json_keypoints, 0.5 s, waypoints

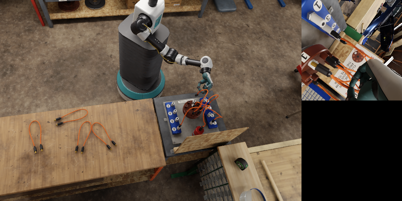R 666 -331 1071, -11 -97 -21, 98 -8 -16, 0, tips 17 36 108, 19 51 109, 7 45 63, -10 43 56, -22 42 51. Base. Camera 687 -1216 2387, -18 42 -89, 83 55 10
{"arm": {"points": [679.0, -214.6, 1095.7, 656.1, -330.6, 1072.7, 675.7, -332.1, 1069.5], "thumb": [17.4, 36.3, 107.7], "index": [19.1, 51.0, 108.8], "middle": [6.7, 45.0, 62.5], "ring": [-10.5, 43.2, 55.6], "little": [-22.0, 41.6, 50.7]}, "base": [0.0, 0.0, 0.000]}

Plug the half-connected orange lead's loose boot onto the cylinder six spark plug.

{"arm": {"points": [655.5, -202.1, 1084.9, 584.2, -296.5, 1062.4, 601.3, -306.5, 1059.1], "thumb": [19.3, 50.2, 99.6], "index": [22.0, 38.2, 99.8], "middle": [6.6, 45.0, 62.9], "ring": [-10.7, 42.8, 55.6], "little": [-21.5, 41.3, 51.2]}, "base": [0.3, 0.0, 0.000]}
